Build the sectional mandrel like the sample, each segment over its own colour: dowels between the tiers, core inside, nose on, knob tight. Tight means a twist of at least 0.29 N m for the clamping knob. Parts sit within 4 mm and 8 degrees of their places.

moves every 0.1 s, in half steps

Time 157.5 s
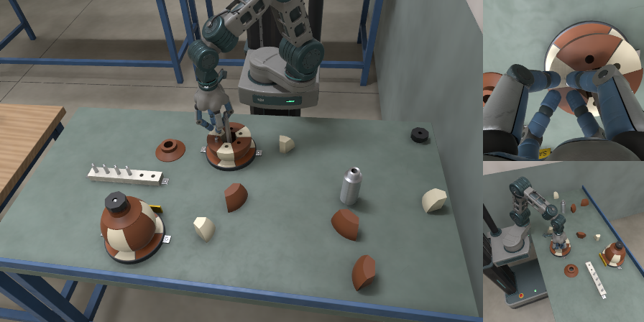C548 R460707477500600500537500407019t500481657i518500657m500519657r482500657e516608508

R427470496499498498500i501500500r499500500
R414470483499496498500t500497500i503500500m500503500r496500500
R404476470500494500500
R401482460500492500500
R400488454500492500500
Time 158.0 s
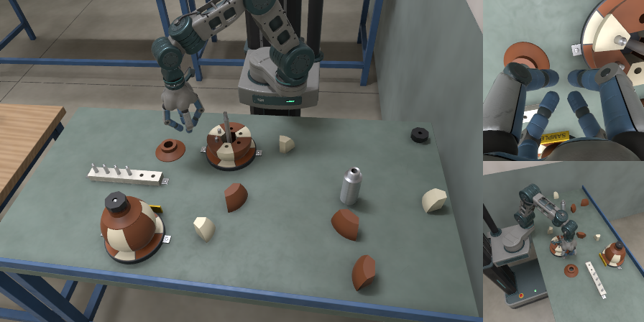C548 R436701471501600500541500409024t500478657i521500657m500522657r478500657e499612501

R399494452498492501500i501500500
R400502449499490503500
R402508448499490503500
R404514448498490501500
R405520447498492501500e409552463
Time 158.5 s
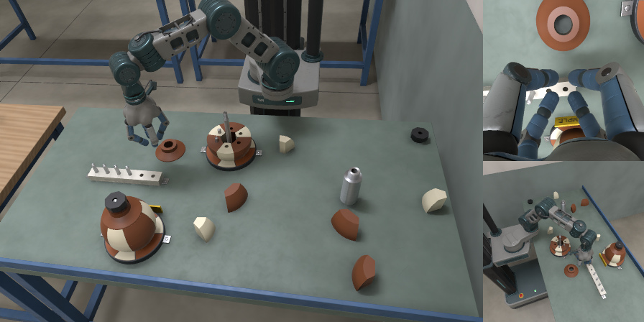C548 R410702457501600501549500413025t500478657i522500657m500522657r478500657e475622490

R409526449498492501500e416560466
R420530452498490501500
R433528459498492501500
R444526469497494504500
R464524479497496504500
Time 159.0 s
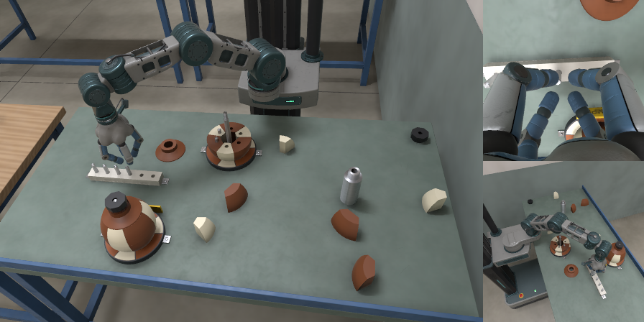C548 R391709447501600501555500417025t500478657i522500657m500522657r478500657e454636482

R479518486498496501500
R489510492
hold
hold
hold
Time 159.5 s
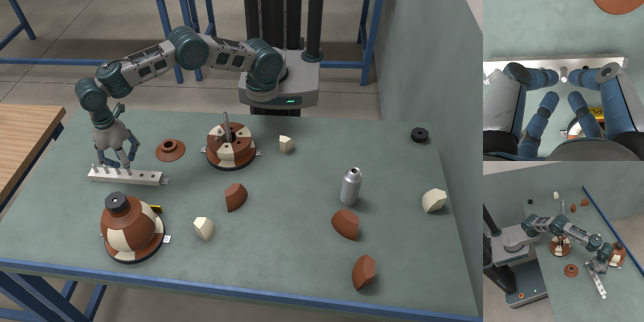C548 R389711445501600500556500417025t500478657i522500657m500522657r478500657e451638481

hold
R500510500
R502520499499500503500
R502528499
R500528500t500504500i496500500m500496500r504500500
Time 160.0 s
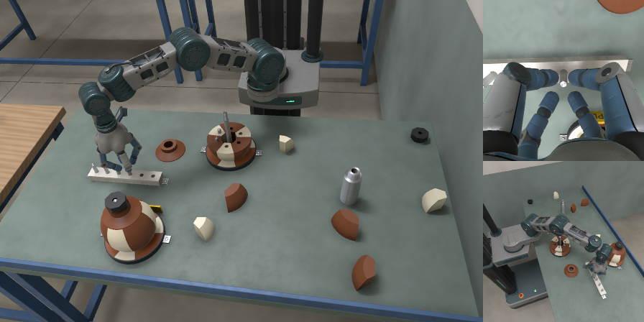C548 R389715445500600500556500417025t500478657i522500657m500522657r478500657e451639480

R499526503
R501518502t500504500i496500500m500496500
R502508499t500504500i495500500m500496500r504500500
Rt500504500m500496500r504500500
Rt500504500i495500500m500496500
